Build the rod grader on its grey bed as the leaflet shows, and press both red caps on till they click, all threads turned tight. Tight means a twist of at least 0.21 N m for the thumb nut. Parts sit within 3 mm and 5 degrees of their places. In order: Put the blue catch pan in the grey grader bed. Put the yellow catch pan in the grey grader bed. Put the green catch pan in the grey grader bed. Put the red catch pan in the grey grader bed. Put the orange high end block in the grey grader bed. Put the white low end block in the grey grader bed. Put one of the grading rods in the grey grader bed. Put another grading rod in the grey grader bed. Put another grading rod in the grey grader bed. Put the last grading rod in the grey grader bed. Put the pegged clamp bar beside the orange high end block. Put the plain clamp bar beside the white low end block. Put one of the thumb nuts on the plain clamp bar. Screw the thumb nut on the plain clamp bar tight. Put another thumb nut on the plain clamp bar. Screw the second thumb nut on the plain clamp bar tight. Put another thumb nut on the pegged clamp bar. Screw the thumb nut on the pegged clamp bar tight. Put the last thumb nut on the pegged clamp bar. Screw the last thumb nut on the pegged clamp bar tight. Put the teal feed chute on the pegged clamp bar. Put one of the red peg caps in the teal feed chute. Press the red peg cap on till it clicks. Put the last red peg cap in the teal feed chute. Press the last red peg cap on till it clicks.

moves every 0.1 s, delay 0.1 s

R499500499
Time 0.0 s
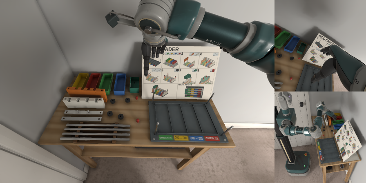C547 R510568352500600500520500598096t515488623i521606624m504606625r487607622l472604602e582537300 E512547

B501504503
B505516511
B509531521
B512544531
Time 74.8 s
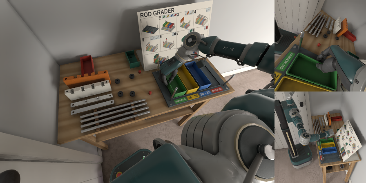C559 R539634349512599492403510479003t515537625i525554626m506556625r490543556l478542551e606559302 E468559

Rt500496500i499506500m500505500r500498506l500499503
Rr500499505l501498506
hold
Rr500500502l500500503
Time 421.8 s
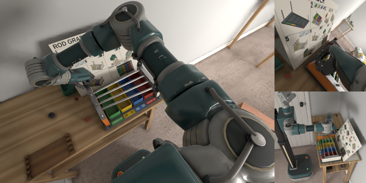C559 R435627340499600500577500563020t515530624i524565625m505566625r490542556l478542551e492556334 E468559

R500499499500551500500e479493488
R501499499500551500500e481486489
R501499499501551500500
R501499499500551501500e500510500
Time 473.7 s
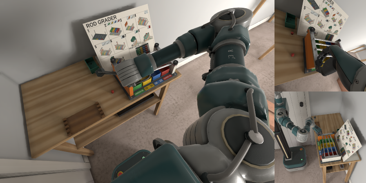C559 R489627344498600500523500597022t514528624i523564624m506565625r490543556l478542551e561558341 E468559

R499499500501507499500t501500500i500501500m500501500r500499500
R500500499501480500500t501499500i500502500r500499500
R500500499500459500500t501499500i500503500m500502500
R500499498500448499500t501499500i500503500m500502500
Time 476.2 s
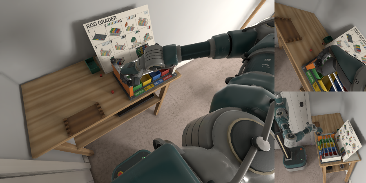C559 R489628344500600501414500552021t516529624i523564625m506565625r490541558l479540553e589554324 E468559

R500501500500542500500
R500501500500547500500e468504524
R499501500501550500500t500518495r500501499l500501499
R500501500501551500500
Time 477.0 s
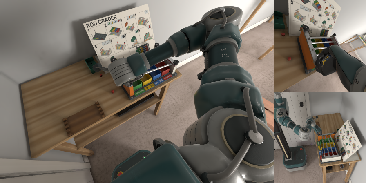C559 R489627345499600501531499595021t514527624i523562625m506564625r490542556l478541551e560557341 E468559

R501501498500475499500t502500500i500502500m500501500
R500501498500455499500t501500500i500503500m500503500
R501500497500446500500t500499499i500504500m500503500
R501499497500444500500t499497499i500505500m500505500e557493469
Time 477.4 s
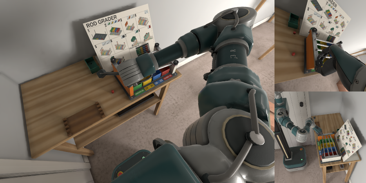C559 R489627344500600500488500599026t517524625i523564625m506566625r490541556l478541551e568556338 E468559

R501498498500448500500
R500499498500453501500
R499499498500458501500t499505501i500497501m500496501r500499510l501498509
R499498498500467501500t499511501i501491501m500490501
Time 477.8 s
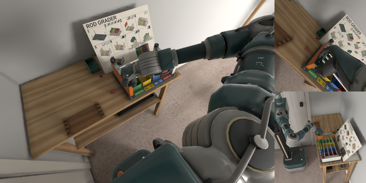C559 R490628344501600500425501566033t516522624i523569625m506570625r490541556l478541551e586555327 E468559

R498498499500477502500t500504500i501500500m500499500r500500508l500499507
R499499499500489501500t501508498i499497499m500498498r500501500l500501500e503495496
R500499498500497501500t502515494i498495497m500496496r500500497l500500497
Rt501517495i498492498m500493497l501500497
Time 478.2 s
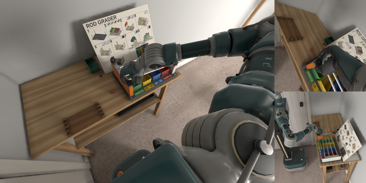C559 R490627344501600501410500543023t515528624i524567625m506566625r490541565l479540558e589552324 E468559

Rt501518494i499489497m500491497r500500497l501500498
Rt501517495r500500497l501501498
Rm500492498l500500498
R498497498r499500497l500500498
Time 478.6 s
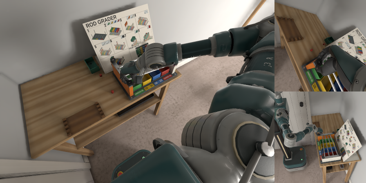C559 R490627344500600500410500543021t515529624i524566625m506564624r491540561l479540555e589552323 E468559

Rl500500498
R498497498r500501497l500501498
R498497498
hold
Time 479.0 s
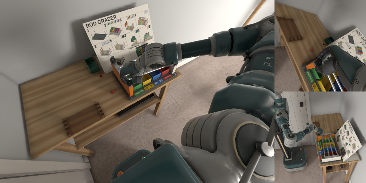C559 R489627344500600500410500543021t515529624i524565625m506564625r490541558l479541553e589552323 E468559

Rr499501499l500501498
R498498498501510500500
R498498498501525500500
R498498498500536500500t503519494i499492498r500501499
R498498499500543500500
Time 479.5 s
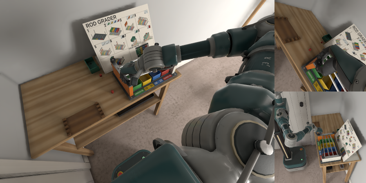C559 R489627344500600501418500558021t513529624i524565625m506564625r490542557l478542551e588553325 E468559

R498498499501548500500
R498498499501551500500t505518495r500501499
R498498500501551500500e450503528
R498498501501551500500
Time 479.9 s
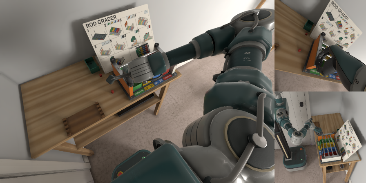C559 R489627344499600500482500598021t513529624i524565625m506564625r490543556l478542551e569555337 E468559

R498498501501547500500t504514496i499494498m500494497
Rt502505499i500498499m500498499
R498498500501499499500t501500500i500501500m500501500
R499498499500473500500t501499500i500502500m500501500
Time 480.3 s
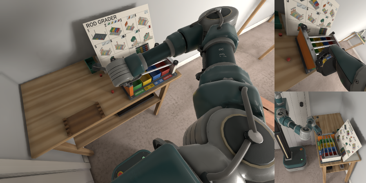C559 R489627344499600501532500595022t512528624i524564625m506564625r490543556l478542551e558557341 E468559

R499498499500454500500t501499500i500503500m500502500
R500498498500446500500t501499500i500503500m500502500e555492474
R501499498501446500500t500497499i500505500m500505500r500499502l500499501
R501499498501450500500t501497499l500499503
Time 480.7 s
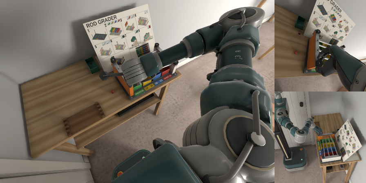C559 R489627344500600500465500594028t513525624i524568625m506567625r490543556l478542551e579555332 E468559

R501500498500454500500t501497500r500499505l500499503
R500500499499460501500t502506501i500495501m500494501r500498509l501498508
R500500500500469501500t501511501i500489500m500489500
R500499500500479501500t501505500i500498500m500498500
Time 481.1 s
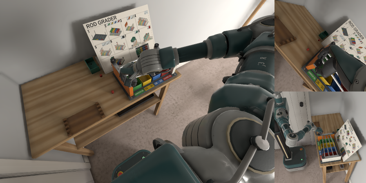C559 R489627344500600501416500554029t515524624i524568626m506568626r490541563l479539556e588554324 E468559

R500499499t501511497i499497498m500497498r500500499l500501499e502493497
R500500499500498500500t501518494i499496498m500494496r500500497l501500497
Rt501519494i499493498l501500497
R499499499500500500500t500519494i499492498m500492497r500500497l501501498
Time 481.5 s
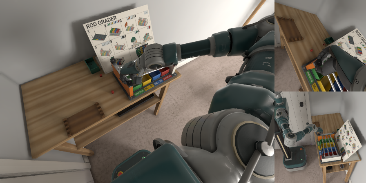C559 R489628344500600501409500542022t516528624i523565624m506565625r490540564l479539558e589552324 E468559

Rr500500497l500500498
Rl500500498
R499499499500507500500t500519494m499492497r500500497l500500498
R499500499500522500500l500501498
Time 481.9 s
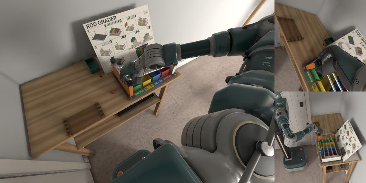C559 R489628344500600501410500543021t516528624i523564624m507565624r490540561l479539555e589552324 E468559

R499500499500533500500
R499500500500541500500r500501498l500501498
R499500500500547500500
R499500500501550500500
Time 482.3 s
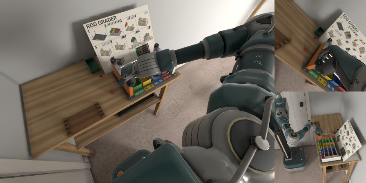C559 R489628344499600500451500587021t515528624i523564624m506565625r490541558l478541552e581554331 E468559

R499500501501551499500t502519494r500501499l500501499e451504529
R499500501500551499500
R499499501500550499500t502517495i499495499
R500499500501533499500t501508498i500498499m500497499
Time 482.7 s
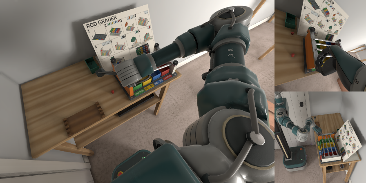C559 R489627344499600500523500597021t514528624i523563624m506565624r490542557l478542551e560557341 E468559

R500499500501507499500t501500500i500501500m500501500r500499500l500499500
R500500499500480499500t501499500i500502500m500501500
R500500498500458499500t501499500i500503500m500502500
R501500498500447499500t501499500i500503500m500503500e555491476
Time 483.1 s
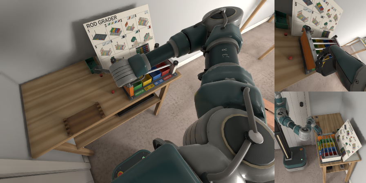C559 R489627344499600501512499599025t515525624i523564624m506566625r491541557l478541551e561557341 E468559

R502500497500444499500t499498500i500504500m500504500
R501499497500447500500i500502500m500503500
R500499498500452500500i500502500r500500501l501500501
R500499499499457501500t500505500i500500501m501497501r500500509l501498509
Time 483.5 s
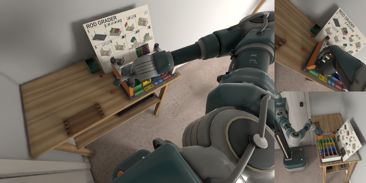C559 R489628344501600501439500579031t515523624i523568624m506570625r491541557l478541551e581554330 E468559

R500499499500465501500t500506500i500494501m501492501
R500499499500475501500i500492501m500491500
R499499499500487501500t501500500i500496500m500497500l500500502
Rt500506498i500499499m500497498
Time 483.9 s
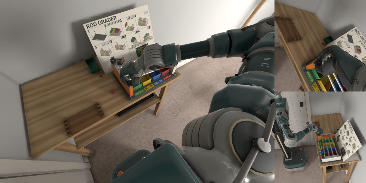C559 R489628344501600501410500544024t515526625i524564626m506565626r491541566l479539560e589553324 E468559

Rt500515496i499497498m500495497r499500498l500500498
Rt501522493i499493497m499492496r499500497l501500497
Rt500522493i499492497m499490496
Rt500520494r500500497l501501497
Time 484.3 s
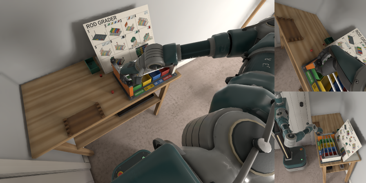C559 R489628344500600501410500543022t516528624i524564625m506565625r490541564l479539558e589553324 E468559

R499499499500509500500i499492498r500500497
R499500499500525500500l500500498
R499499499500536500500r500500497l500500498
R499500499501543500500
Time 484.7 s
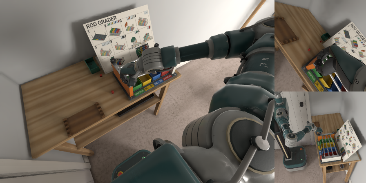C559 R489628344500600500423500563021t515528624i524564625m506565625r490540561l479539555e588554325 E468559

R499500499501548500500t502520494r500501497l500501498
R499500500500551500500
R499500500500551500500e450503528
R499500500500551499500r500501498l500501498
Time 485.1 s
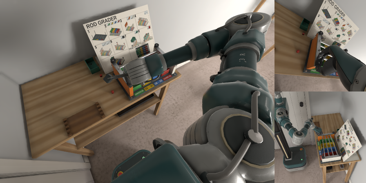C559 R489627344498600501492499600021t514528624i524563625m506565625r490541558l478540553e570557337 E468559

R499499500500546499500t502515496i499495498m500493497r500501499l500501499
R499499500500525499500t501505499i500498500m500497499r500501500l501500500
R499500499500499499500t501500500i500501500m500501500r500499501l500499501
R500500499500473499500t502499500i500502500m500501500r500499501
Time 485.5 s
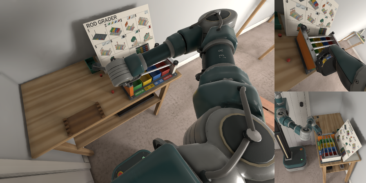C559 R489627344499600501531499595022t512527624i524563625m506565625r490542557l478541552e559559341 E468559

R500500498500454499500t502499500i500503500m500502500
R501500497500445500500t501498500i500504500m500502500
R501500497500444500500t499496500i500505500m500505500r500500501l501500501
R501499498500449500500i500505501r500500503l501499504
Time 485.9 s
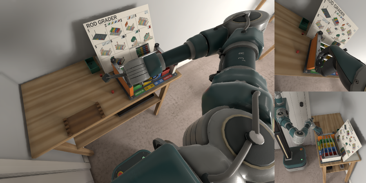C559 R489627344500600501466499594028t515524624i524567625m506568625r490541558l478540553e574556335 E468559

R500499499500454500500t500498500r500499503l501499503
R500499498500460500500t501507500i500496500m501494500r500499507l500499506
R500499499500468501500i500494500m501489500l500500504
R500499499500478502500i500494500m500495500
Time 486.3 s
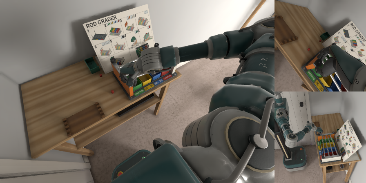C559 R489627344501600501414500550026t515526625i524567625m506566626r490540565l478539559e589555324 E468559

Rt500500499i500495500m500497500
Rt500504499i499498500m500497499
R499499499499500500500t500512497i499495498m500493497r500501499l501500499
Rt501517496i499494498m500492497r500500497l501500497
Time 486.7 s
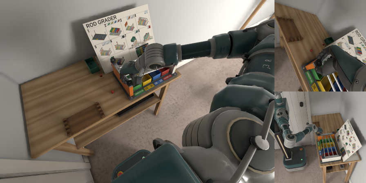C559 R489627344500600501410499543024t516525624i524565626m506564626r490540566l478539559e590555323 E468559

hold
Ri499494498r500500497
R499500498501507500500t500515496r500500497l501500498e498496501
R499500498500522499500l501500498
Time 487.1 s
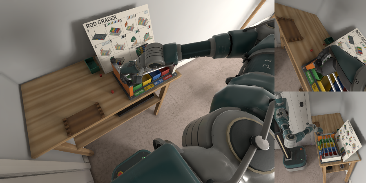C559 R489628344500600501411500546022t515527624i524564625m507564626r490540562l479539556e589554324 E468559

R499500498500534500500t501515496m499492497r500500497l500500498
R499500499501542500500t502516496i499494498r500500497l500500498
R499500499501548500500t503518495i499493498m499491496l500500498e468505524
R499500499500550500500t504520495i499491498m500490496r500501498l500501498
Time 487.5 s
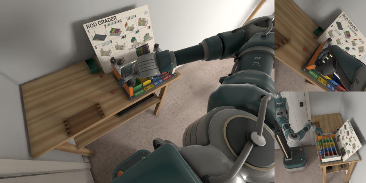C559 R489628344500600501453499588022t514527624i524564625m506564625r491540559l479539553e580556331 E468559

R499500500500551500500t504521494m500489496
R499500500500551499500m500490496r499501499l500501499e447506525
R499500500500549499500t503518495i499493498m499491497
R498500499501530499500t502508498i499497499m500496499r500500499
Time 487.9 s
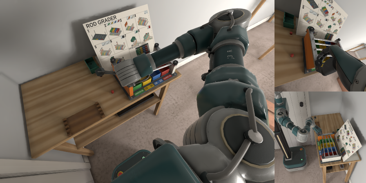C559 R489627344499600501516500599021t513527624i524563625m506563625r490541557l479540552e565558339 E468559

R499500499501504499500t501500500i500501500m500501500r501500500
R499500499500477499500t502499500i500502500
R499500498499457499500t501499500i500502500m500502500
R500500497500447500500t501498500i500503500m500502500
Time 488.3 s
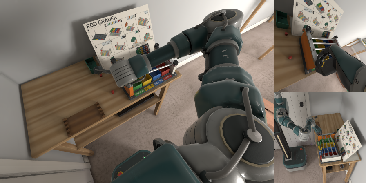C559 R489628344500600501510499600025t513525625i524564625m506565626r491541557l479541552e562558340 E468559

R501499497500444500500t500496500i500505500m500505500r500500501l500499501
R501499498500448500500t501495500i500506500m500506500r499499502
R500499499500454500500t501498500r499501505l500499505
R500500498500459501500t501507500i500495500m500494500r499500508l500499507
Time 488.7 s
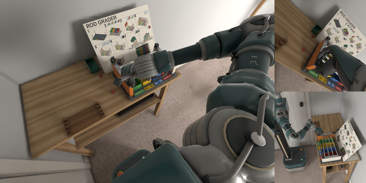C559 R489628344501600501437500578035t514521625i524570625m506571626r491540559l478540553e582556329 E468559

R500499499500467501500t501511500i500492500m500494499
R500499499500476501500t500507500m500494499
R500499499499488501500t500501500i500495500m500494500
Rt500507498i499498499m500497499
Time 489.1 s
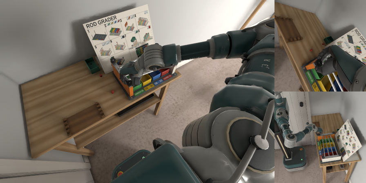C559 R489627344500600501410500543024t516526625i524564626m506566625r490540566l478539559e589555324 E468559

R500500500500500500500t500515496i499495498m500494498r500500497l501501498
R500500499t501523493i498492497m500492496
Rt500522493r500500497l501501497
R499499499500504500500t501526491i498489497m499489495r500500497l501500497
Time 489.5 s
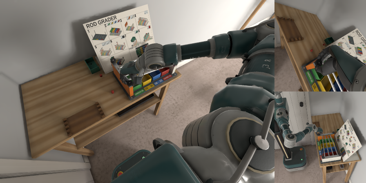C559 R489628344500600501409500543021t516528624i523563625m506564625r490540563l479540557e590555323 E468559

R499500499500518500500t501531487i498486495m499485493
R499500499500532500500r500500497l500500498
R499500500500540500500t502532487i498485495m500484493r500500497l500500498
R499500500500545500500t502532487l500500498e471499523
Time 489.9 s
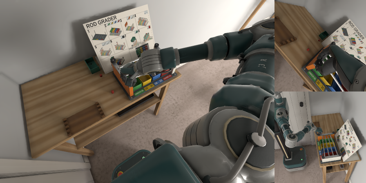C559 R489628344500600500428500569020t516529624i523563625m506564625r490540560l479540555e588556325 E468559

R499500500501549500500r500501497l500501498
R499500500501551499500l500501498
R499500500500551499500e449504527
R500500501500551500500t503531488i498488496m498485494r500501499l500501499
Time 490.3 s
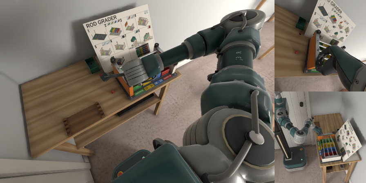C559 R489627344499600501492499600020t514528624i524561625m507564625r490541557l478541552e572556336 E468559

R500499500500537499500t502516495i499494498m499492497
R500499499500512499500t501500500i500501500m501500500r500500501l500500501
R500500499500485499500t501499500i500501500m501501500r500499501
R500500498500462499500t501499500i500502500m501502500
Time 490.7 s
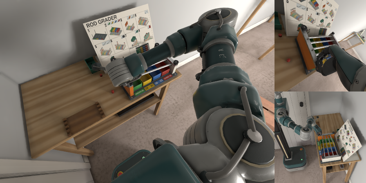C559 R489627344499600501528499596022t513526625i524562625m507565625r490541557l478541552e559558341 E468559

R500500497500449499500t501500500i500503500m500502500
R501500497499444499500t499499500i500503500m500503500
R502500497499446500500t499495499i500507500m500506499r500500502l500500502e553493468
R501499498500451501500t499496499i500506500m499505500r500500504
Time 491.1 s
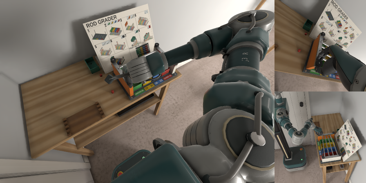C559 R489628344501600500449500586029t515524625i524566625m507569625r490541558l478541553e581555330 E468559

R500499498500456501500t500505500i500498500m499497500r500500508l501498507
R499499498500464501500t500509500m499491500
R499498499500473501500i500493500m500492500
R499499499500484501500t501507498i500498499m500498499r499500500l500500501
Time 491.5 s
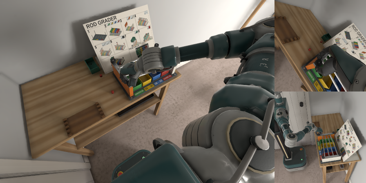C559 R489628344501600501412500547024t515526625i524565625m506565626r490540566l479539560e589554324 E468559

Rt501518495i499493498m500494497r500500497l500500498
Rt502530488i498488495m499489494
Rt502531488i498487496r500500497l501500497e499496499
Rt503531487i498484495m499487494r500500497l501501497
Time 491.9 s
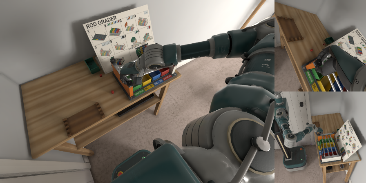C559 R489628344500600501409500542021t515529624i524565625m506564624r490540563l479539558e589554324 E468559

Rt503530488m500487495r500500497
R498499499500502500500r500500497l501500498
R499499499500514500500r500500497l500500498
R499499498500528500500
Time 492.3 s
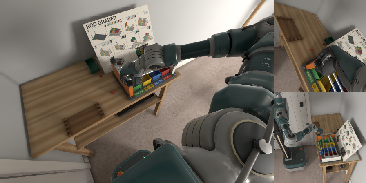C559 R489628344500600501411500546020t515529624i524564625m506564624r490540560l479540555e589553324 E468559

R498500499500537500500r500501497l500500498
R498500499500544500500
R498500499501549500500l500501498
R498500500501551500500e454504529
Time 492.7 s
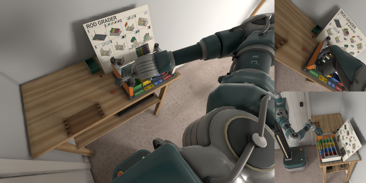C559 R489628344500600500459499591020t513529624i525563625m506564625r490541557l479540552e578556332 E468559

R498500500501551500500t506531488r499501499
R499499501500551500500
R499499501500544500500t505521493i498491497m499491496l500501500
R499499500501520499500t501505499i500498499m500498499r501500500l501500500
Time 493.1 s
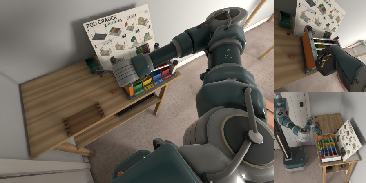C559 R489627344499600501529500596020t512528624i524563625m506564625r490542556l478541551e559558341 E468559

R499499500501494499500t500499500i500501500m500501500l500499500
R499500499500469499500t501499500i500502500m501501500l500499500e529490491
R499500498500452500500t501499499i500503500m500502500r500499500
R500499497500445500500i500503500m500503500
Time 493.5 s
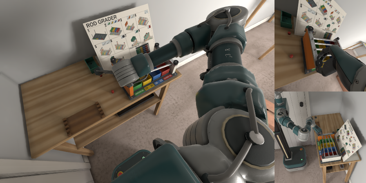C559 R489627344500600501492499600026t513525624i524565625m506566625r491542556l478540551e569555337 E468559

R501499497500445500500t500496500i500505500m500506500r499499502l501500502
R501499498500450500500t501496500m500504500r499501504l501499503
R500499499500455500500t503499501i499502501m500501501r500499506l501499507
R499499499500461501500t502507501i499494501m500493501r500499508l500499507
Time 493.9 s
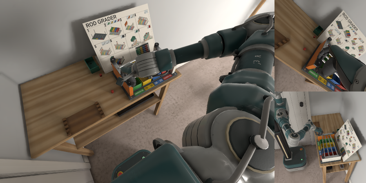C559 R489627344501600501432500573033t513522624i524569625m506571625r490541559l479540554e583554328 E468559

R500499499500470502500t501507501i500495501m500495501l500500505
R500499499500481501500t501511498i499495499m500495498r500500502l500500501e504490495
Rt502521494i499491497m500491496r500501498l501500498
Rt502531487i498485494m499486493r500500497
